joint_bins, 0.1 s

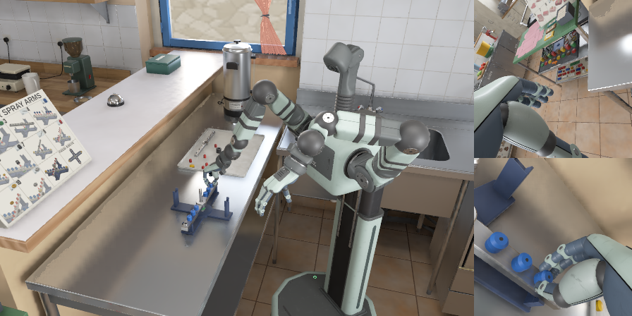R joints 138 -10 -9 126 16 10 54, 452 -316 68, 1 0 -100, 63 -78 0, 10, tips 12 27 104, 21 49 105, 5 51 105, -8 36 47. L joints 167 39 38 103 60 -24 -34, 494 268 354, 0 0 -100, -100 0 0, 81, tips 13 10 103, 18 -89 104, 3 -89 105, -11 -90 102. Torso joints 730. Base. Camera 975 1039 1005, -38 -79 -49, -90 43 0

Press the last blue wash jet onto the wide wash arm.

126 128 128 127 128 129 128 0 128 128 128 128 128 128 128 128 128 128 128 128 128 128 128 128 128 128 128 255 128 128 128 128 128 128 128 128 128 128 128 128 128 128 128 128
